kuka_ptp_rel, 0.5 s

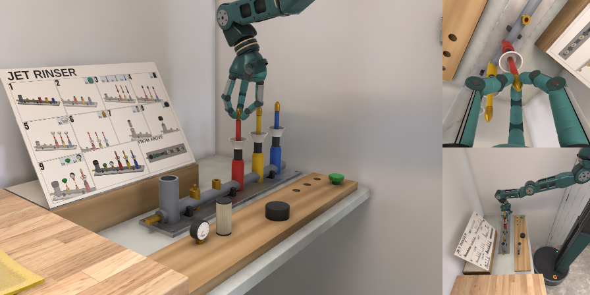R joints -11 63 18 -8 -108 -17, 623 98 198, 18 9 -98, 87 45 21, 10, tips 0 -13 151, 12 7 151, -12 7 152. Torso joints 830. Base. Camera -284 673 382, 84 -48 -25, -50 -87 0

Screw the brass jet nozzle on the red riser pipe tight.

PTP_REL {A1 -0.22, A2 0.85, A3 -2.20, A4 -2.67, A5 2.21, A6 -5.72}
GRIP(15.7)
SET_thumb({thumb_x 0.0, thumb_y -13.9, thumb_z 6.3})
SET_index({index_x 19.7, index_y 12.0, index_z 11.3})
SET_middle({middle_x -19.0, middle_y 10.6, middle_z 10.1})
